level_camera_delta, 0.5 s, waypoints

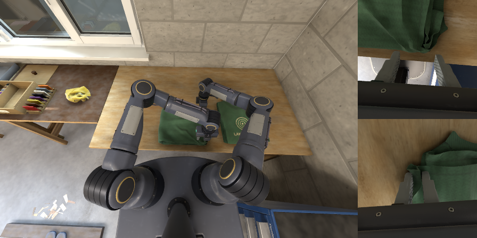R 160 799 521, 0 99 -13, -3 -13 -99, 14. L 145 726 272, -1 100 0, 100 1 -3, 55. Base. Head -2 61. Camera 1579, 0 88 48, 100 0 0

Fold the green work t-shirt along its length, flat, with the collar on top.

R499500497500500500494 L500500500 B500500500 E500500
